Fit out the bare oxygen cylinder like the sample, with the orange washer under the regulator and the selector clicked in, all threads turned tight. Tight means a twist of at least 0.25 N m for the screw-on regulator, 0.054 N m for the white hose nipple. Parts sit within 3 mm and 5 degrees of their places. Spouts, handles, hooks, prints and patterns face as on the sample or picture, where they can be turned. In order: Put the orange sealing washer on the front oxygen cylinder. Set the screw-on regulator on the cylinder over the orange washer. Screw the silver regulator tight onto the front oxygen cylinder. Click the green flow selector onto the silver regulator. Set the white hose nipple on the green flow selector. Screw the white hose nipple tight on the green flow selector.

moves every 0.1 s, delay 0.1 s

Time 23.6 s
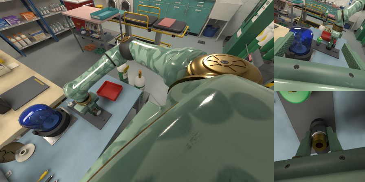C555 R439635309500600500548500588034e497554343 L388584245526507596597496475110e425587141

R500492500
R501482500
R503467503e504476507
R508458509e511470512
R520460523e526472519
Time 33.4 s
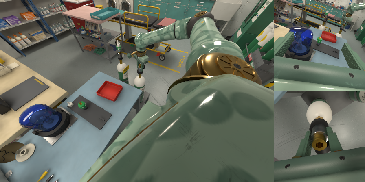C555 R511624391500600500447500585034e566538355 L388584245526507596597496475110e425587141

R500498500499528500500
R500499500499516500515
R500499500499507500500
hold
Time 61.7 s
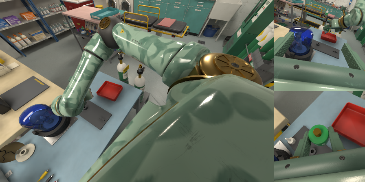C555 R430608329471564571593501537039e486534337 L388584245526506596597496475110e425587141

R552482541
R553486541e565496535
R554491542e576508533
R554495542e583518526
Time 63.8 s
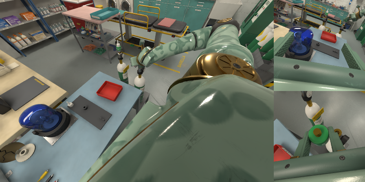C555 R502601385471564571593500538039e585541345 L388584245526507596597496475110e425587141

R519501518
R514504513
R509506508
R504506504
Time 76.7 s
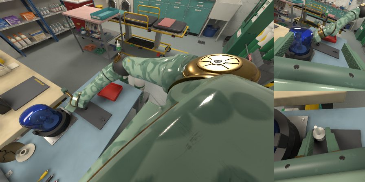C555 R391639323426564521528500596027e490566332 L388585245526507596597496475110e425587141

R505460503499503499500
R512454508499505498500
R520452513498507497500
R530454519498510497500e520463524
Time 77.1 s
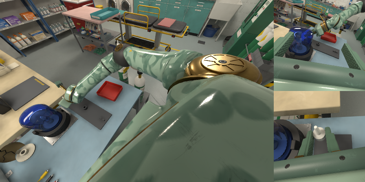C555 R393624325428565523532501595027e492556339 L388585245526507596597496475110e425587141

R539458524498512496500
R546464529499513496500
R549468532499514496500
R552472533499515497500
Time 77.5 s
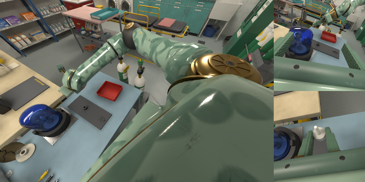C555 R408607334435569532546502589027e503543349 L388585245526506596597496475110e425587141

R554475534499516497500
R556480535499516497500
R557484536500516498500
R558489536501516498500
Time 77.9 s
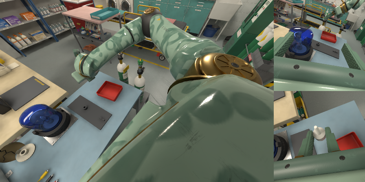C555 R430596347446572544564501577027e520535356 L388585245526506596597496475110e425587141

R559492536501516499500e549493506
R558495537501516499500
R559497537502516500500
R559500537503516500500
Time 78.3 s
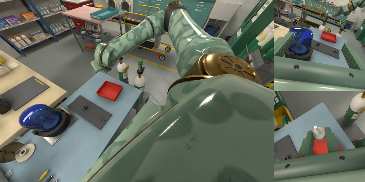C555 R454592362457572555579500561027e541532359 L388584245526507596597496475110e425587141

R560502536503515501500
R559502536504515501500
R558502535504515502500
R551502531504513502500
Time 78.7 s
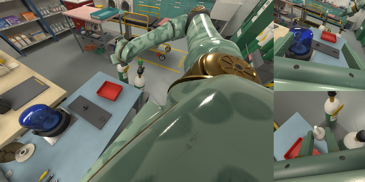C555 R478593376469569566590499543027e563536356 L388584245526507596597496475110e425587141

R543502526504511501500
R531501519503508501500
R521500513502505501500
R510500506
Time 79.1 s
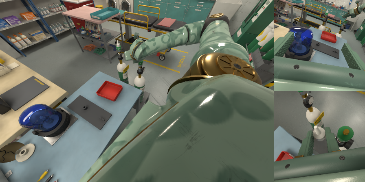C555 R496593387479565573596500528027e578539350 L388584245526507596597496475110e424587141

R503500502
hold
hold
R506500501
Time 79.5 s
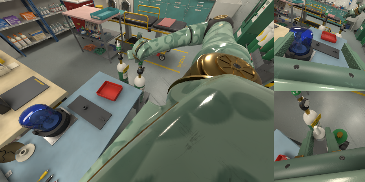C555 R499594389480564574596500527027e580539348 L388584245526507596597496475110e425587141

R512500502
R519500504
R523501505
R522503505
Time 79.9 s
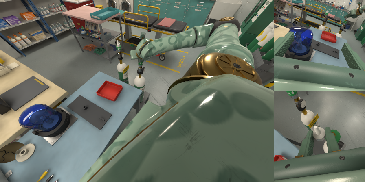C555 R504594390480564574596500527027e584540346 L388584245526507596597496475110e425587141

R517505504
R510506503500501500500
R504507502
R500506501
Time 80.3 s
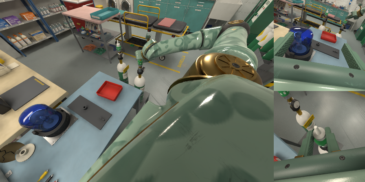C555 R510596391480564574597500526027e590541341 L388584245526507596597496475110e425587141

R500505500
R500505499
hold
hold
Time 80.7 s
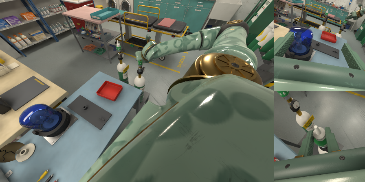C555 R510597392480563575597500526027e590541342 L388584245526507596597496475110e425587141

R500503500
R500501500
R499501500
hold
R499501499
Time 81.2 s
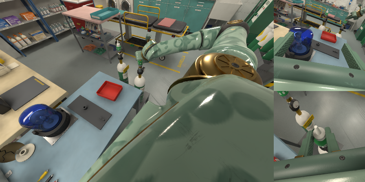C555 R510597392480564574597500526027e590541341 L388584245526507596597496475110e425587141

R499501498
R500501498
R502500499
R502500500
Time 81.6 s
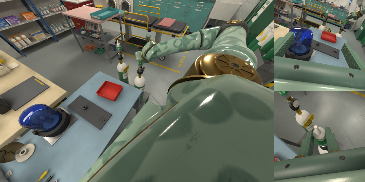C555 R510597391480564574597500526027e590541342 L388584245526507596597496475110e425587141

R502500501
R501500502
hold
R500500502
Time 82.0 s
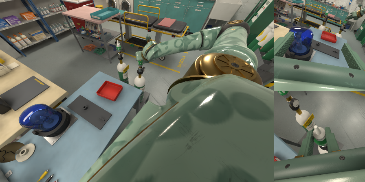C555 R511597392480564574597500526027e590541341 L388584245526507596597496475110e425587141

R500500502
R499500502
R499500501
R499500500
R500500499
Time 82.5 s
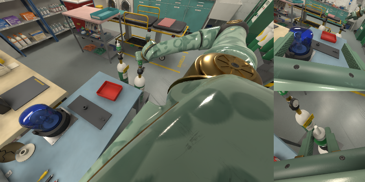C555 R510597392480565574597500526027e589541342 L388584245526507596597496475110e425587141

hold
R501501500
R501501501
R501501501
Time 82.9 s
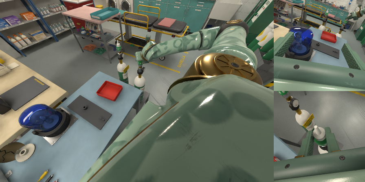C555 R510598391480564574597500526027e590541342 L388584245526507596597496475110e425587141

R501500501501500500500
hold
hold
R500502500
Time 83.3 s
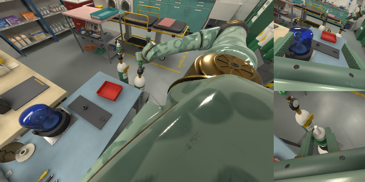C555 R510598391480564574596500526027e590541342 L388584245526507596597496475110e425587141

R500504500500500500521
hold
hold
hold
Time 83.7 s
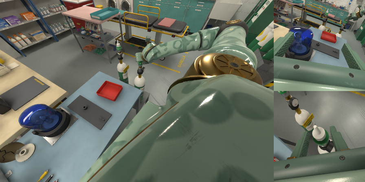C555 R510599391480564574596500526048e589541342 L388584245526507596597496475110e425587141

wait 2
R500500500499499499500
R500500500496496495500
R500500500492492489500
R500501500487487483500
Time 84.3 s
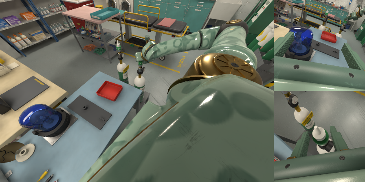C555 R510599391480568571595496530048e589540342 L388584245526507596597496475110e425587141

R500501500483483480500
R499500499481480480500
R500500499481478482500
R500500498480477484500
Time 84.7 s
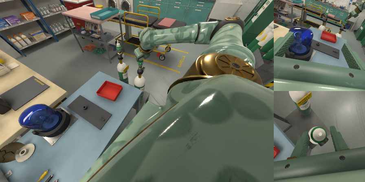C555 R510600392487587548581482555048e586539344 L388584245526507596597496475110e425587141

R500499498480476485500
R500498498480475487500e478491513
R500499498480476489500
R500499498482480492500
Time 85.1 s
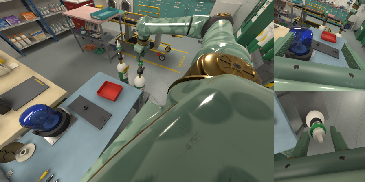C555 R510600391495598518554488584048e579538349 L387585246526507596597496475110e425588141

R500499498486484495500
R500498499492491497500
R501499499497497499500
hold
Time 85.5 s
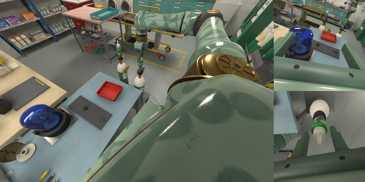C555 R510600391500600500536500593048e571536353 L387585246526507596597496475110e425588142

hold
R501502500500500500489
R501504499500500500476
R501503499
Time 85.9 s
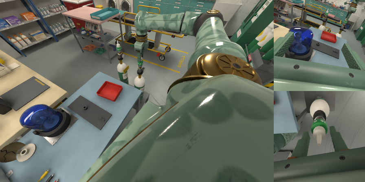C555 R510601391500600500536500593031e571537353 L387585246526507596597496475110e425588142

hold
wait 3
R501502500500502500500
R501502500500514500500
R501502500500528499500
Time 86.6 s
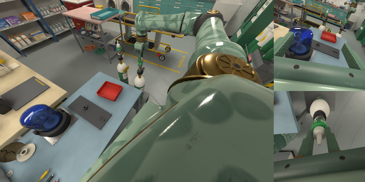C555 R510601391499600500539500592028e571537353 L387585246526507596597496475110e425588142

R501502500500542499500
R501502500500552499500
R501502500500557500500
R501502500500559500500
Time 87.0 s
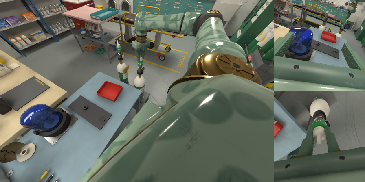C555 R510601391500600500585500552028e571537353 L387585246526507596597496475110e425588142

R501502500500559499500
R501502499499558499500e499497501
R501502499499558500500
R501502499500558500500
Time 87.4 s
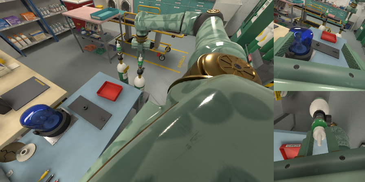C555 R511601391500600500596500472028e571536353 L387585246526507596597496475110e425588142

R501502500500558499500
R501502500499558499500
R501502500499559500500e499496501
R501502500500559500500
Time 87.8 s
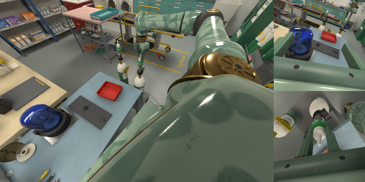C555 R511601391500600500544500410028e571536353 L387585246526507596597496475110e425588142

R501501500500558499500
R500501500499558499500
R500501500499558500500
R500501500500559500500
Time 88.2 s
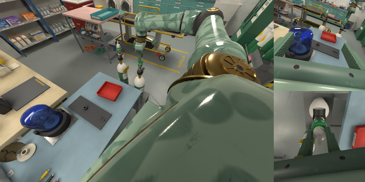C555 R510602391500600500464500407028e571535353 L387586246526507596597496475110e425588142

R501501500500559500500
R501501500500558500500e500496500 Le500501500
R501501500500558500500
R501501500500558500500
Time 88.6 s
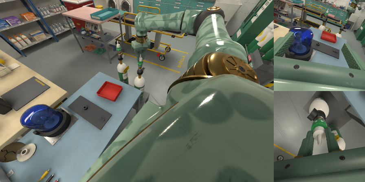C555 R511601391500600500407500464028e571534353 L387586246526507596597496475110e425588142

R501501500500558500500
R501501500499557500500
R501501500499557500500
R501501500500556499500e498495500 Le500501500
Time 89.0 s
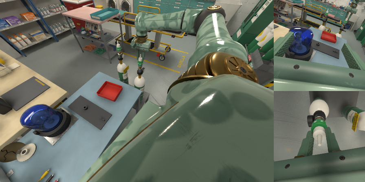C555 R511601391499600500411499545028e571534353 L387586246526507596597496475110e425588142

R501501500500551499500
R501501500500543499500
R501501500500529500500
R501501500500517500517
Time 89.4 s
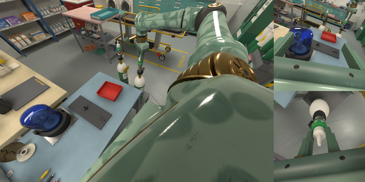C555 R511601391500600500459500591028e571532353 L387585246526507596597496475110e425588142

R501501500500508500500
hold
hold
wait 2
R500500500500498500500
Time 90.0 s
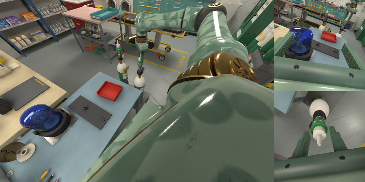C555 R511602391500600500468500595045e571532353 L387585246526507596597496475110e425588142

R500500500500487500497
R500500500500473500500
R501500500500459500500
R500499500500450500500
